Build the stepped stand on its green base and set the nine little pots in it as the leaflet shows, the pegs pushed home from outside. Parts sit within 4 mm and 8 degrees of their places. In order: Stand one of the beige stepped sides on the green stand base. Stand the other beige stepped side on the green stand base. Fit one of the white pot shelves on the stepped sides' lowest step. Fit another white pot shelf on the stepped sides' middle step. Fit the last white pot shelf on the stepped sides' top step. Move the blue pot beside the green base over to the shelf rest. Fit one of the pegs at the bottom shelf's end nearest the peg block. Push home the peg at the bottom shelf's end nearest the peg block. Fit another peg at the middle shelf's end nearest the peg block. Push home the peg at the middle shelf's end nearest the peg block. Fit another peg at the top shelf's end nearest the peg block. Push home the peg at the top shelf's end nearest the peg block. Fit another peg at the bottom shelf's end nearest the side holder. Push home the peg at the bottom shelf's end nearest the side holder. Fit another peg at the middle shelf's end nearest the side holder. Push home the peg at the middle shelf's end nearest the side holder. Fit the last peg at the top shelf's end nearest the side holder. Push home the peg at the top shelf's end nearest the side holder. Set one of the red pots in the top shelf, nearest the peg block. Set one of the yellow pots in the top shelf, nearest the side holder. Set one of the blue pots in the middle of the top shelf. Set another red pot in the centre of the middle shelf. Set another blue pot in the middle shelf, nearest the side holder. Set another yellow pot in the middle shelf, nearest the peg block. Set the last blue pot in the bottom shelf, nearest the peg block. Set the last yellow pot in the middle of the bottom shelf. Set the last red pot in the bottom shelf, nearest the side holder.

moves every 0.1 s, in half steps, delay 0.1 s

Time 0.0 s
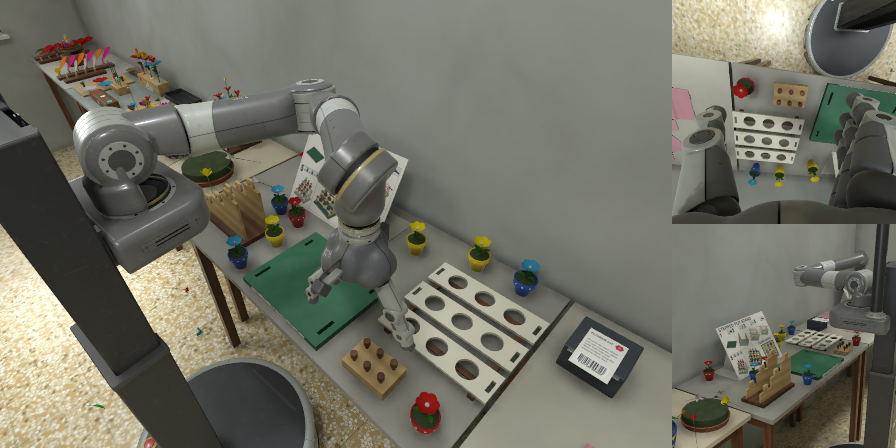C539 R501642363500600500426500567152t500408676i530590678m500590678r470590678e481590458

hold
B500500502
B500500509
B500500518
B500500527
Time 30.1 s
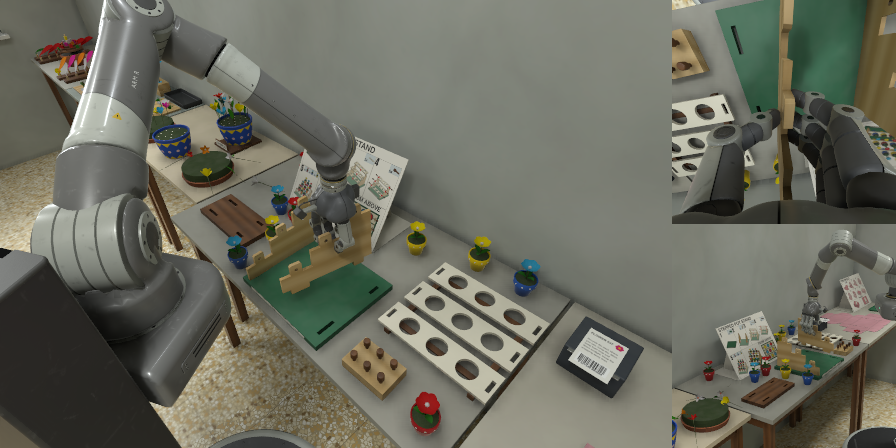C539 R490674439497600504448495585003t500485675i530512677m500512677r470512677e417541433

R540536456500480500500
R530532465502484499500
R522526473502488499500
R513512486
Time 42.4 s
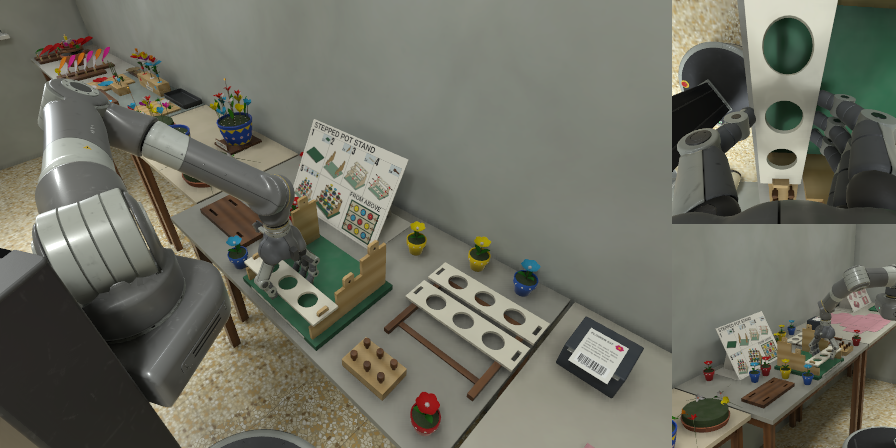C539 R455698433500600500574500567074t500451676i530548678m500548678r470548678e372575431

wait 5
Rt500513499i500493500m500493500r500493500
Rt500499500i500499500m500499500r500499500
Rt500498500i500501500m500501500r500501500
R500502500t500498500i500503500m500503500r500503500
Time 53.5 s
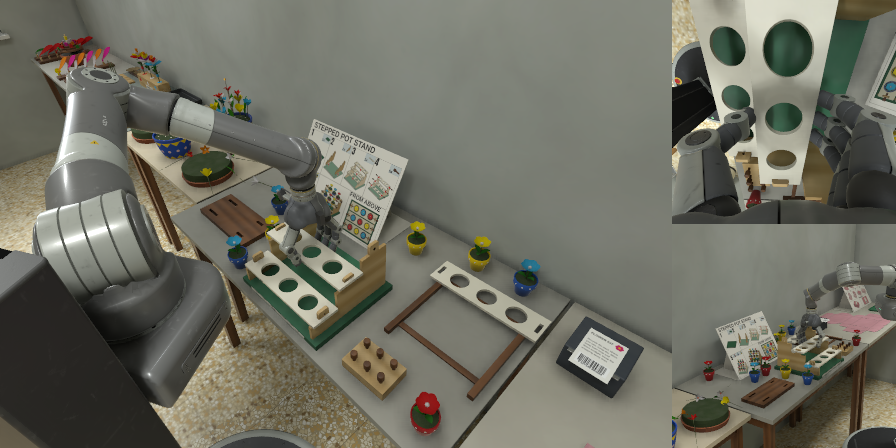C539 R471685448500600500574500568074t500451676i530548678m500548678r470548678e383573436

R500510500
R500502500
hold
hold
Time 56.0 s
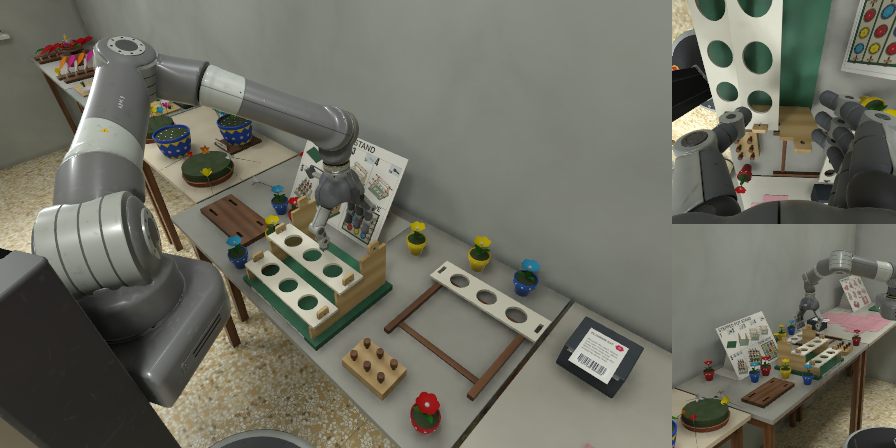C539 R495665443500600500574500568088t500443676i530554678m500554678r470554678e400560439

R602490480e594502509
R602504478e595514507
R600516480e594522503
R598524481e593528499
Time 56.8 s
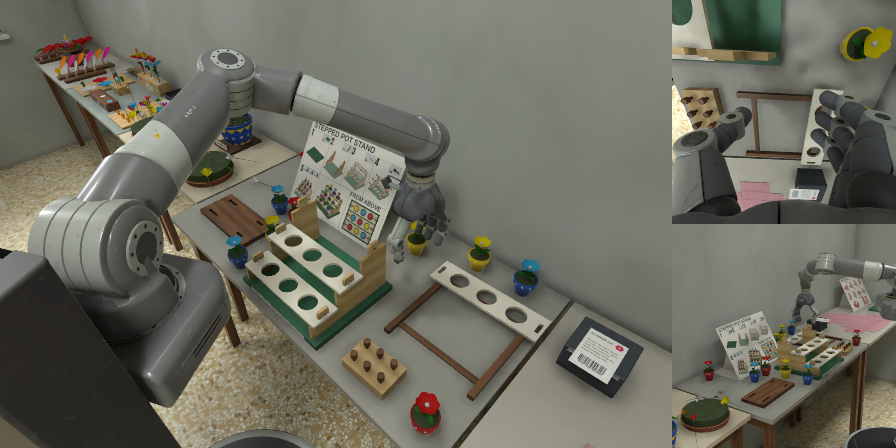C539 R539671434499600500574501568088t500443676i530554678m500554678r470554678e444569440

R593544483e586544472
R593544483e584548466
R593544483e581552461
R591546483e585552454
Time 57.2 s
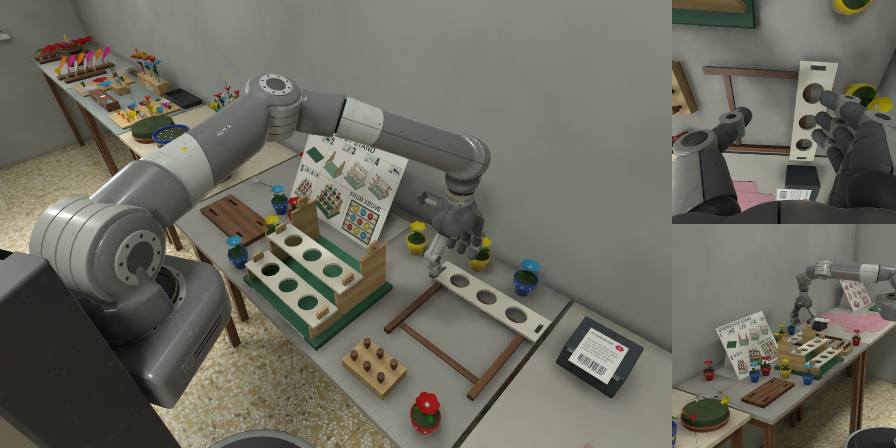C539 R560681430499600499574501568088t500443676i530554678m500554678r470554678e464579433

R587550484e582552444
R583556485e576560437
R565556488
R540552493
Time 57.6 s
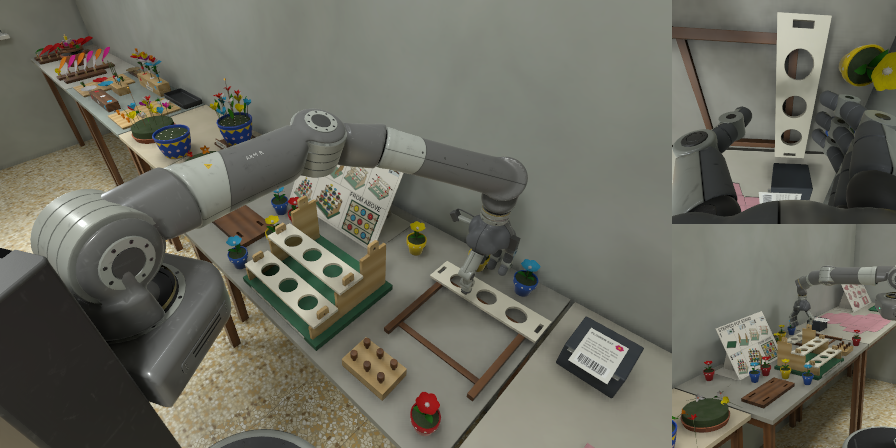C539 R579692426499600499574502567088t500443676i530555678m500554678r470554678e484592420

R519536501
R505518503
hold
hold
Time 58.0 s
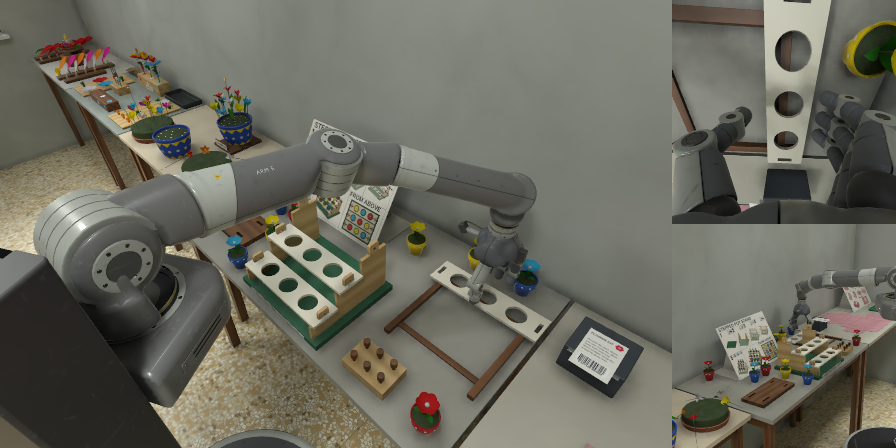C539 R582699425500600500574500568088t500443676i530554678m500554678r470554678e490598412

hold
hold
R501478502500510500500
R500460500500522500500
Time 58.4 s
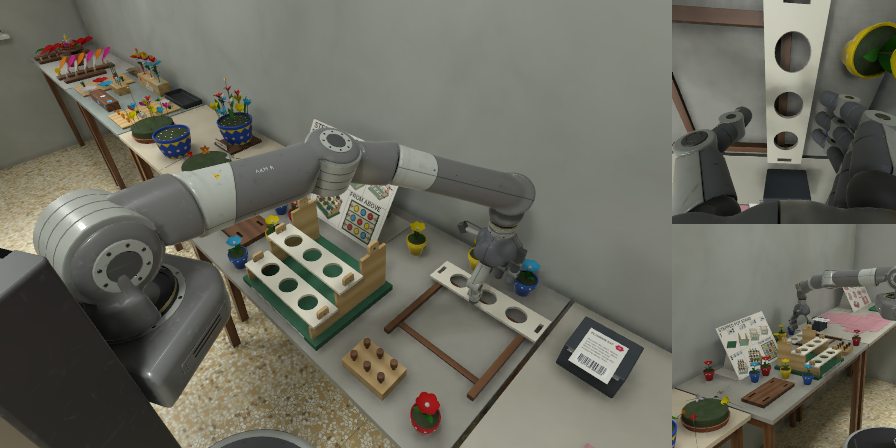C539 R582698425500600500575500567088t500443676i530554678m500554678r470554678e489598413

R500464500500534500500
R500482500500546500500
R502494501500552500500e496510501
R500498500500554500500
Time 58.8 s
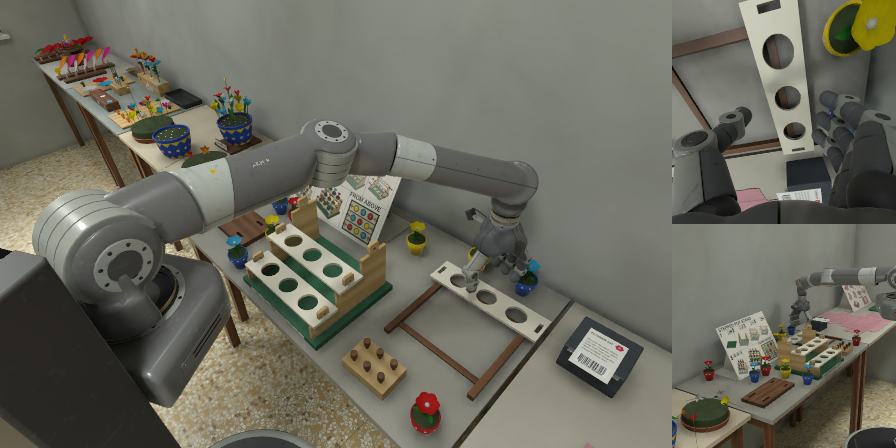C539 R583692425500600500591500542088t500443676i530555678m500554678r470554678e488595415

R500500500500554500500
R501500502500552500500
R502500499500552500500
R500500500500554500500e496512501
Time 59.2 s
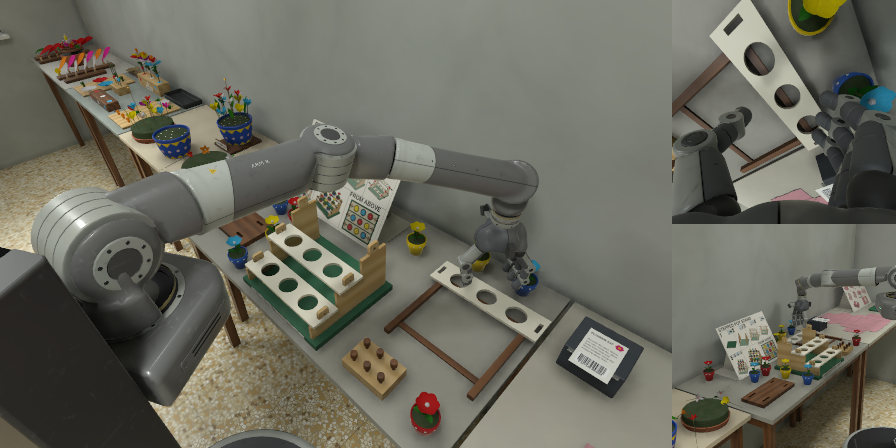C539 R583692425500600500600500501088t500443676i530554678m500554678r470554678e488597415

R500500500500554500500
R501502502500554500500
R502502501502554499500
R502504499502554499500
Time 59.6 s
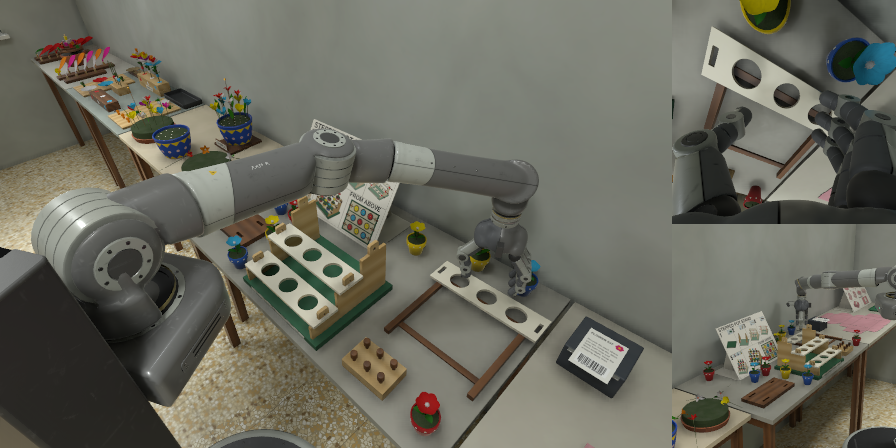C539 R583692426500600500592500460088t500443676i530554678m500554678r470554678e488599415

R500504500500554500500e498518499
R500506500500552500500
R500508500500552500500
R502506499500554500500
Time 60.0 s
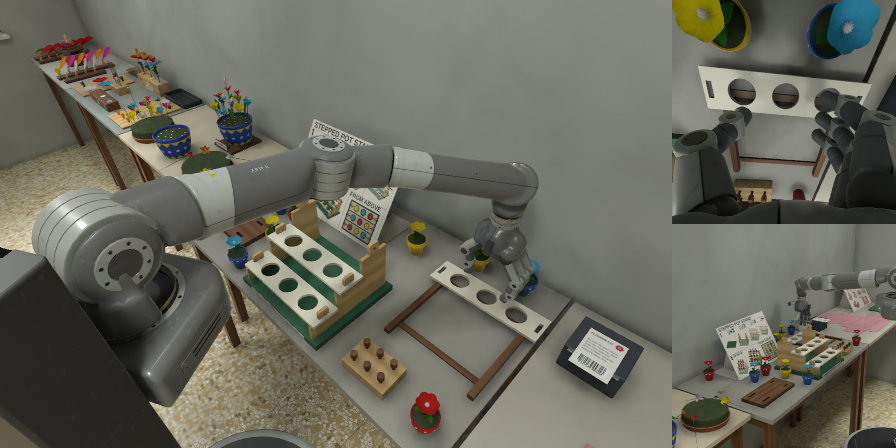C539 R583693426500600500567500426088t500443676i530554678m500554678r470554678e487602414

R500506500500554500500
R501506502500554500500
R501506502500554500500
R500506500500554500500e498512499
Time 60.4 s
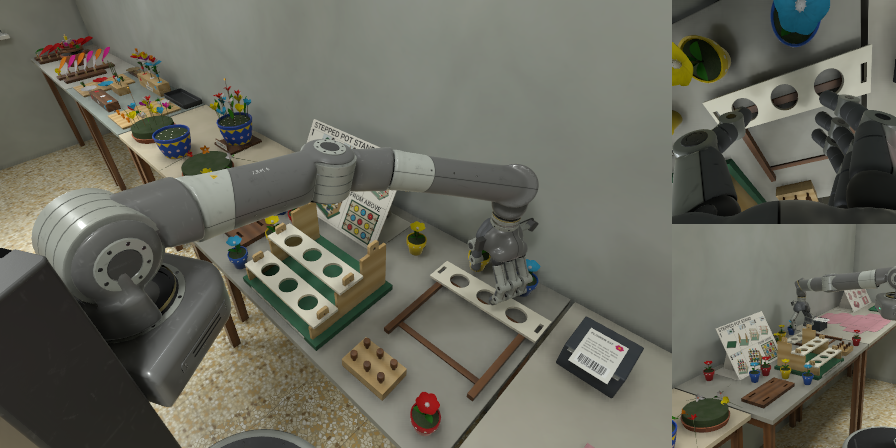C539 R583695426500600500531500405088t500443676i530554678m500554678r470554678e488603413

R500506500500554500500
R501506502500554500500
R502506501500554500500
R502506499500552500500e498512494
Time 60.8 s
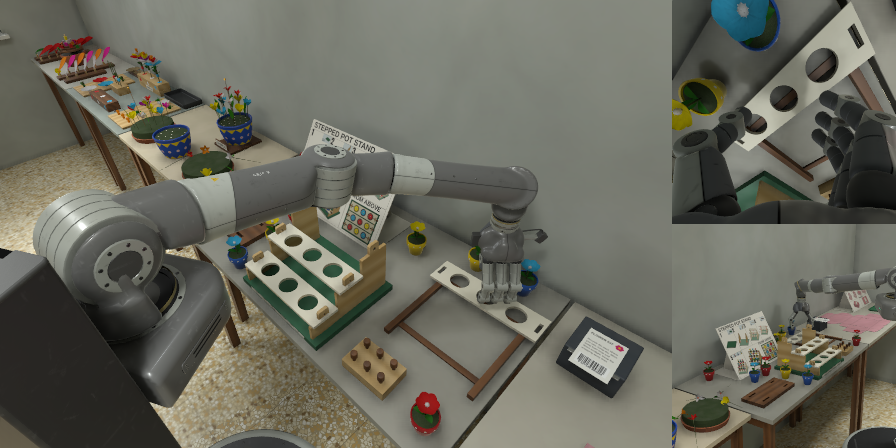C539 R584696426500600500489500401088t500443676i530554678m500554678r470554678e488605413

R500506500502552499500
R500508500500554500500
R500506500500554500500
R502506499499552498500
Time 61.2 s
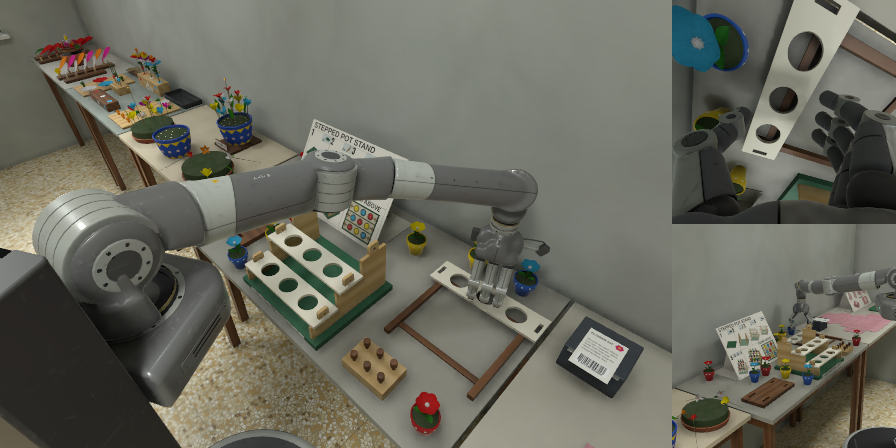C539 R584698426500600500449500414088t500443676i530554678m500554678r470554678e488607412

R500504500499542498500
R500502500500530500500
R500502500500516500500
Re499510498
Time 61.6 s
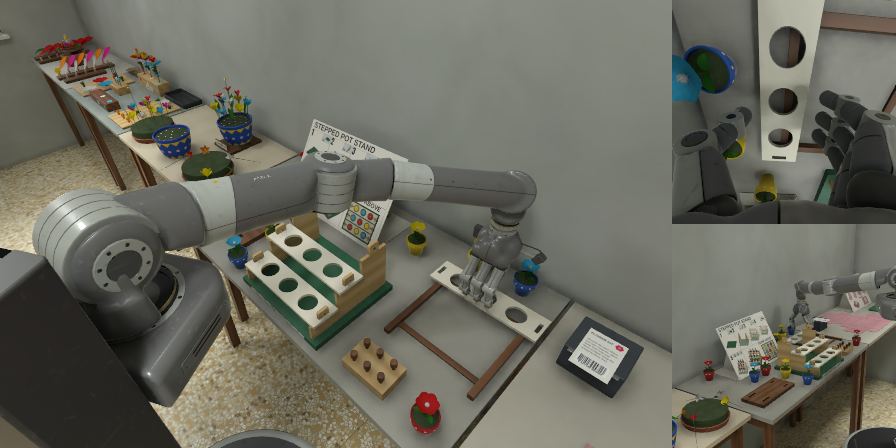C539 R584698426500600500427500432088t500443676i530554678m500554678r470554678e488608412

hold
hold
hold
hold
R502516501
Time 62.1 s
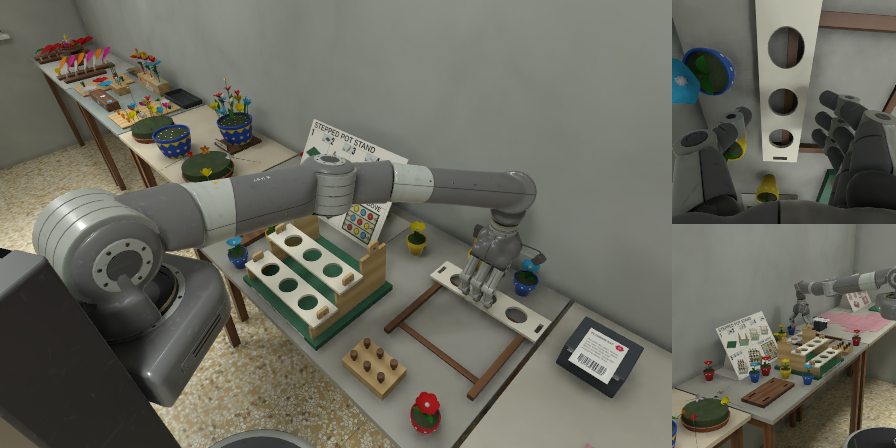C539 R584699426500600500426500432088t500443676i530554678m500554678r470554678e488609411

R504534501
R502544499
R500544500
R500536500
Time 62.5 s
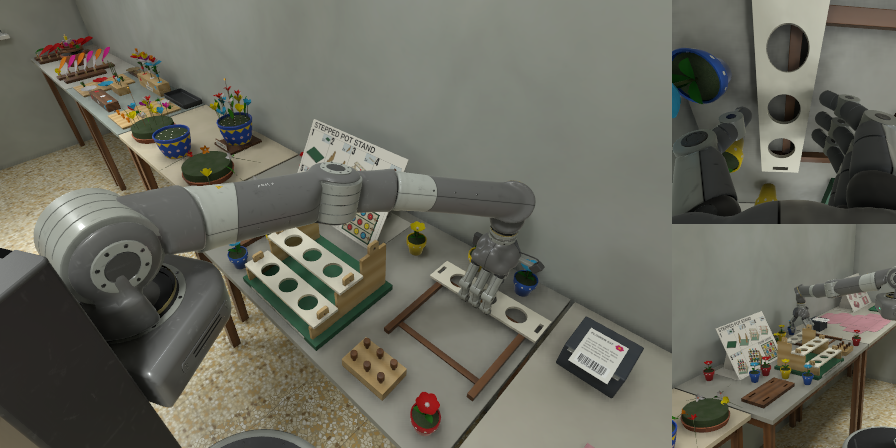C539 R584706426500600500427500432088t500443676i530554678m500554678r470554678e490612408

R501526502
R500516500
hold
hold
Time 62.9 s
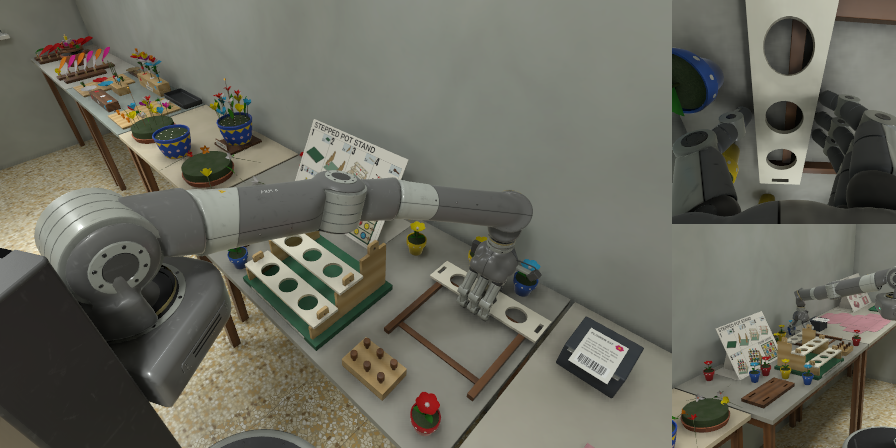C539 R584711426500600500427500432088t500443676i530554678m500554678r470554678e492615405

hold
Rt500509500i500492500m500491500r500491500
Rt500512500i500488500m500488500r500488500
Rt500512500i500488500m500488500r500488500
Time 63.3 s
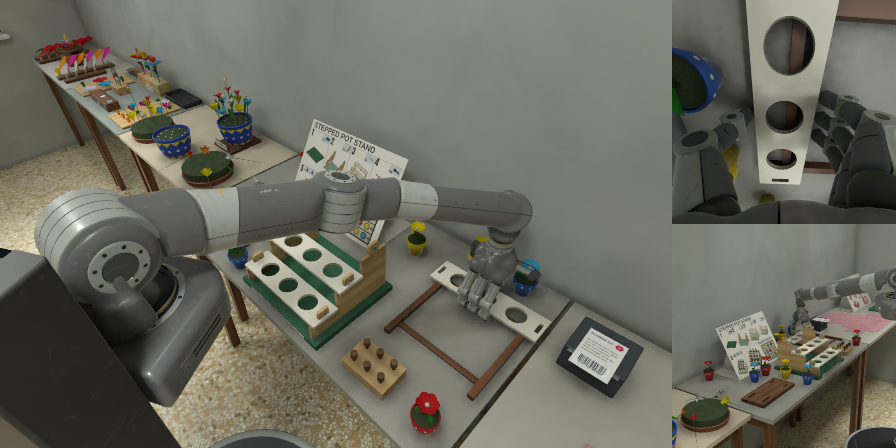C539 R584711426500600500427500432081t500447676i530551678m500551678r470551678e492615405

Rt500503500i500500499m500499500r500499500
Rt500513499i500497500m500497500r500497500
Rt500522496i500493499m500492499r500492499
R500496500t500524496i500489499m500489499r500490499
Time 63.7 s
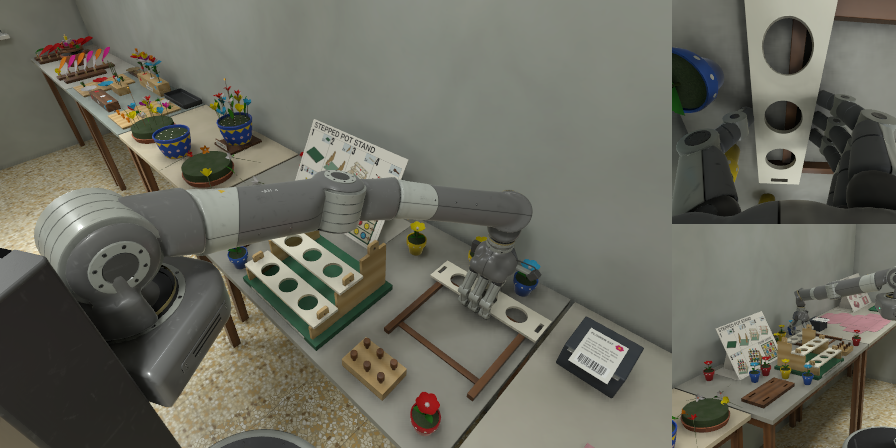C539 R584711426500600500427500432076t500449676i530549678m500548678r470548678e492615405

R500494500t500525495i500486498m500486498r500486498
R500484500i500485498m500485498r500485498
R496472501500498500500
R487454506500488500500
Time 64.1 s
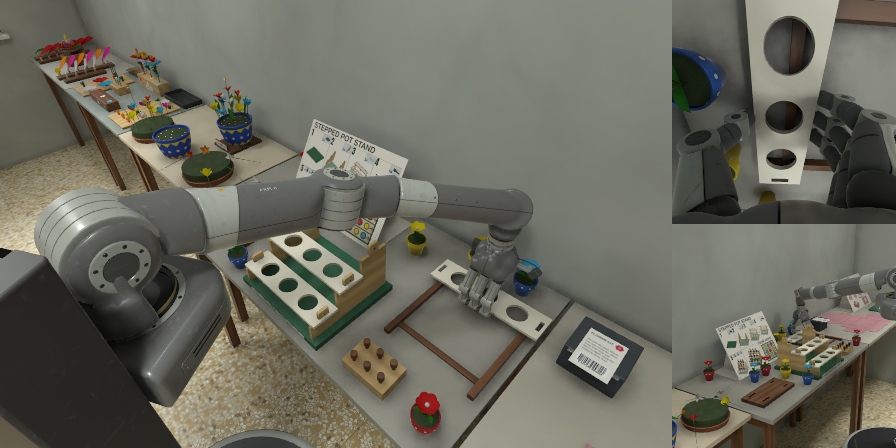C539 R585709426501600500427500432074t500451676i530548678m500548678r470548678e491614406

R470436510500472500500e456474560
R457420516500460500500e443466570
R448412521498452501500e438458567
R444410522498448501500e438452561
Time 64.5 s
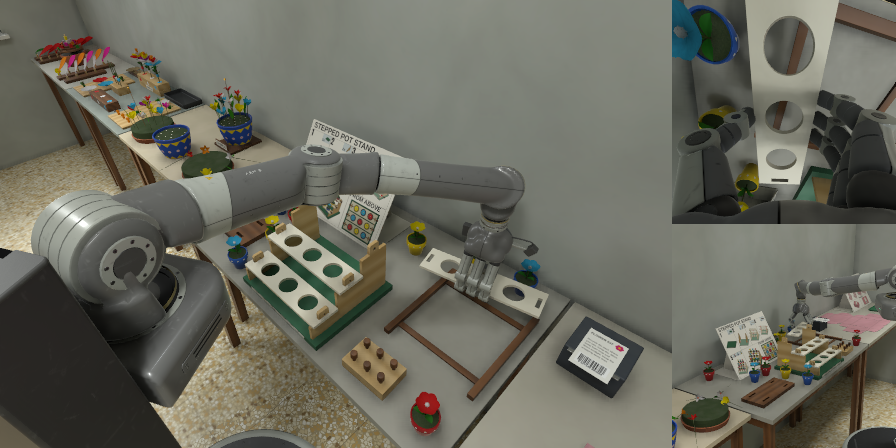C539 R577694429501600501445501417074t500451676i530548678m500548678r470548678e482608418

R444412522499448502500
R441414520499448502500
R442416522499446502500
R442422522499446502500
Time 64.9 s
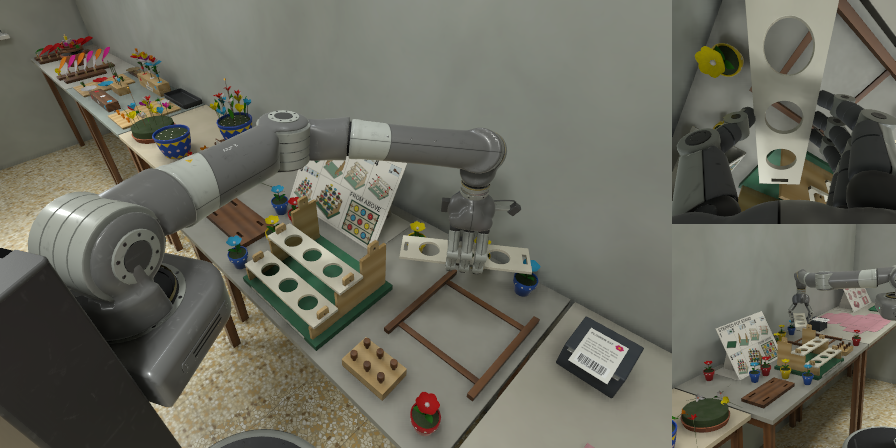C539 R565675434501600501482501402074t500451676i530548678m500548678r470548678e467595431

R442432522496446501500
R442448522496446501500e446454523
R442468522499446502500e449464518
R444482522499446502500
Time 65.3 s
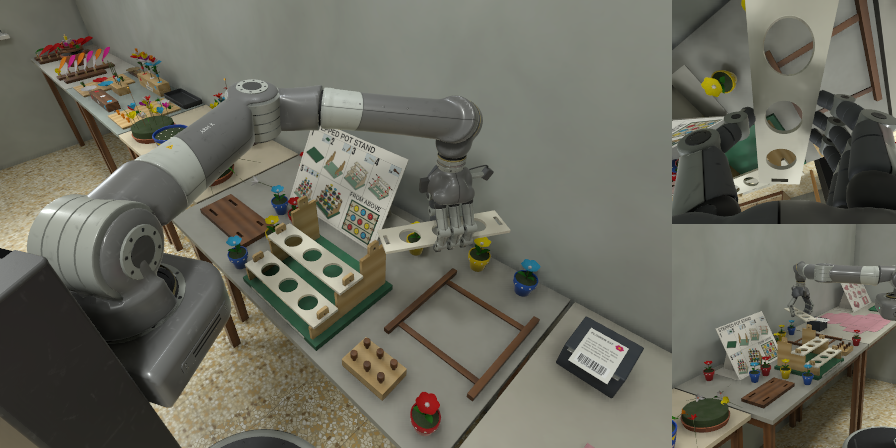C539 R551662439501600500523500403074t500451676i530548678m500548678r470548678e454582438

R444490522498446501500
R442496522500448500500
R442498522501448502500
R443498520499446502500e454476507
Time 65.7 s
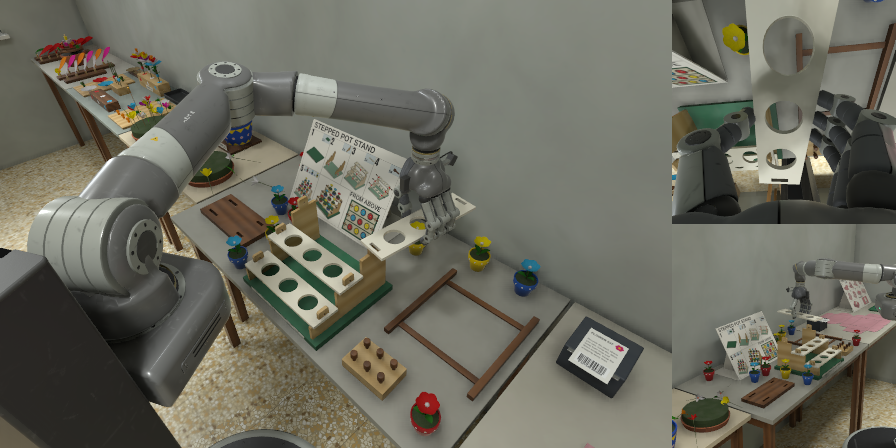C539 R539660444501600501561500420074t500451676i530548678m500548678r470548678e442574441

R443498520498448501500
R442498522500448500500
R442498522500448500500
R443498520498448501500
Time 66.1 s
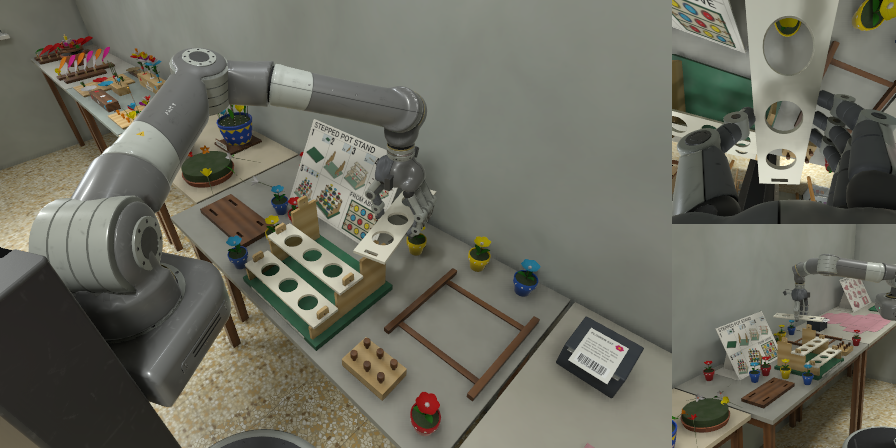C539 R526660448500600501588500452074t500451676i530548678m500548678r470548678e431568442

R444498522498446501500e458474497
R442500522500446500500e455476496
R442500522500448500500e457472493
R442498522499448502500e460472492
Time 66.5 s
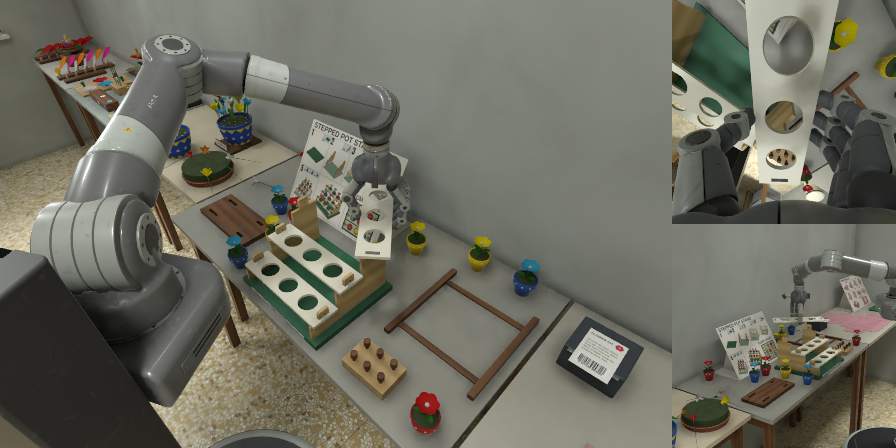C539 R513660453501600500600499492074t500451676i530548678m500548678r470548678e420562441

R444498522499448502500
R443500520500448500500
R443500520500448500500
R443500520500448500500
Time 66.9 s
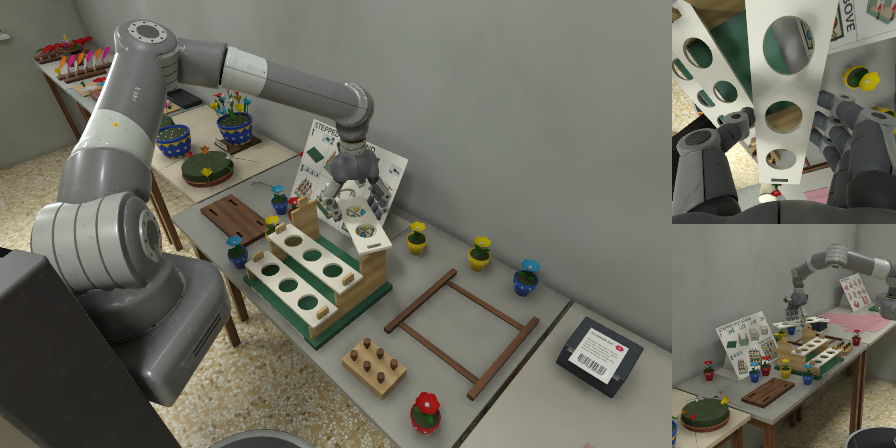C539 R500660458500600500595500532074t500451676i530548678m500548678r470548678e411555439

R443504520498450501500e465478487
R452510520498458501500e473490491
R466520513501470502500e484500496
R483520507501482502500e494504500
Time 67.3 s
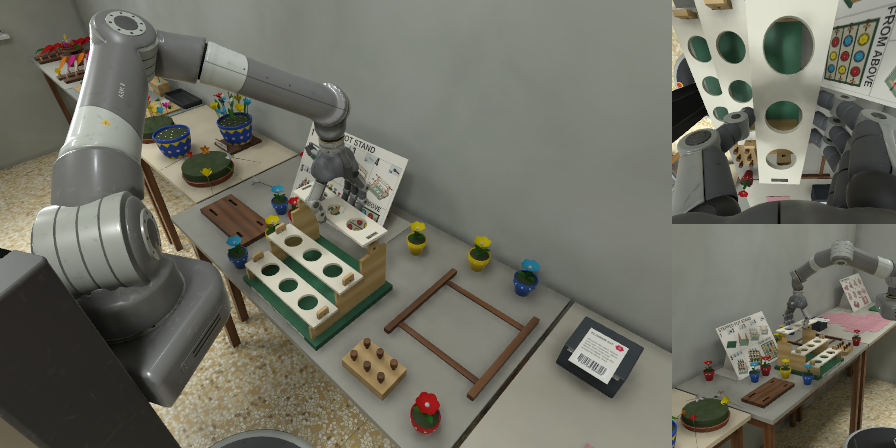C539 R489662462500600500577500563074t500451676i530548678m500548678r470548678e404550436

R494510502e498502501
hold
hold
R500500500500500500500
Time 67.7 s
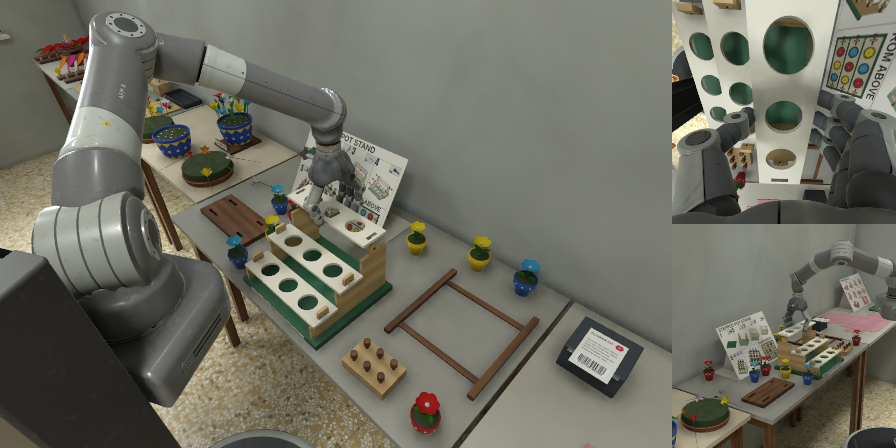C539 R487664463500600500574500567074t500451676i530548678m500548678r470548678e403551436

hold
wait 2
R503508497
R507518494502498499500
R505522496
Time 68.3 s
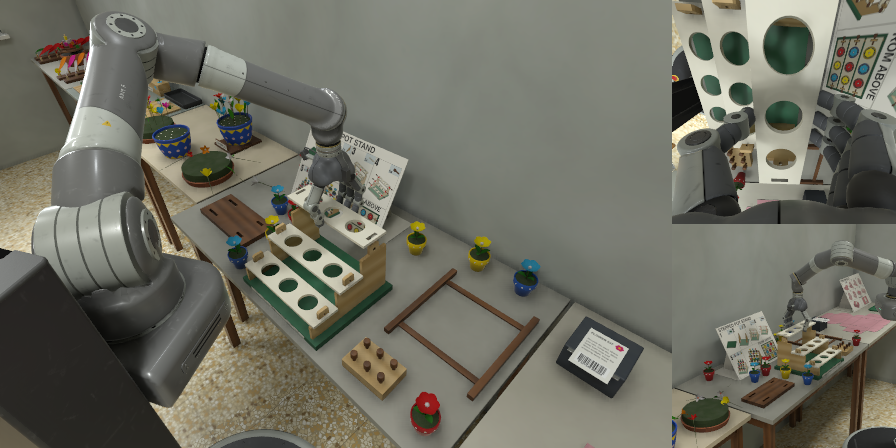C539 R487665463500600500574500567074t500451676i530548678m500548678r470548678e403551437

R501522498
R500526500
R500530500
R500528500
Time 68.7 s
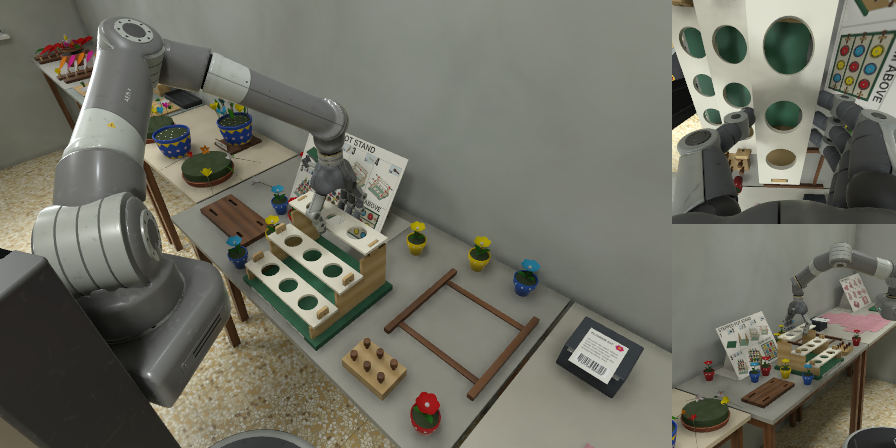C539 R488670462500600500573500568074t500451676i530548678m500548678r470548678e405554438

R500520500
R500510500
hold
hold
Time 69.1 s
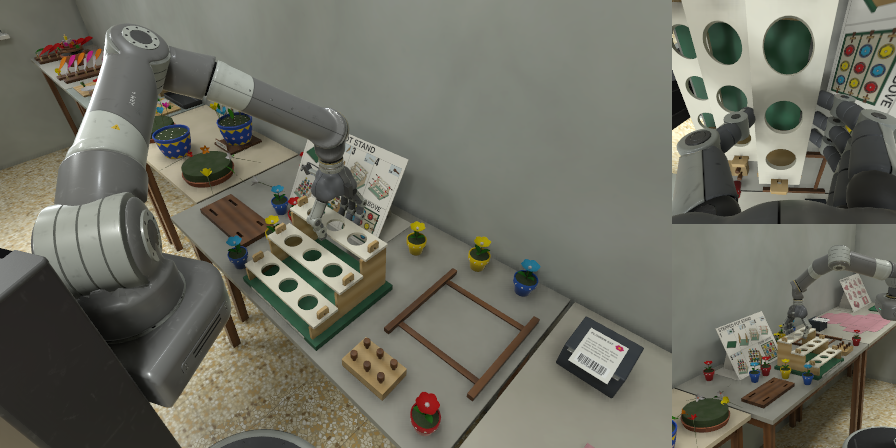C539 R488675462500600501573500568074t500450676i530548678m500548678r470548678e406556439

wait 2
Rt500513499i500493500m500493500r500493500
Rt500499500i500499500m500499500r500499500
Rt500498500i500501500m500501500r500501500
Rt500498500i500503500m500503500r500503500
Rt500497500i500504500m500504500r500504500
Rt500495500i500506500m500506500r500506500
Ri500504500m500504500r500504500
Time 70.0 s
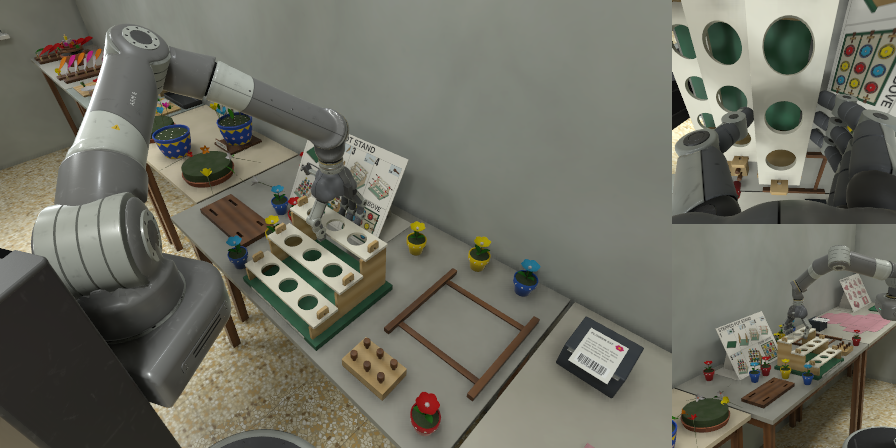C539 R488675462500600501573500568081t500447676i530552678m500551678r470551678e406556439

Ri500502500
hold
hold
R500492500
R500480500
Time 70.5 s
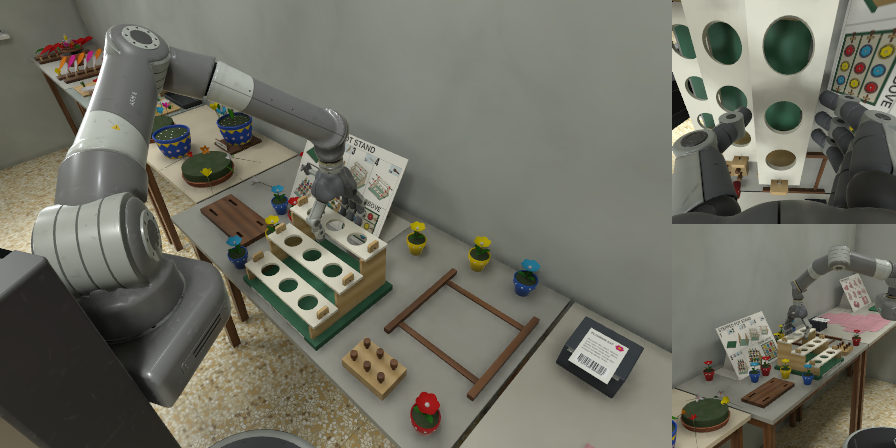C539 R488675462500600501573500568088t500443676i530554678m500554678r470554678e406556439

R500472500e490488494
R499470498
R499480498
R502490499
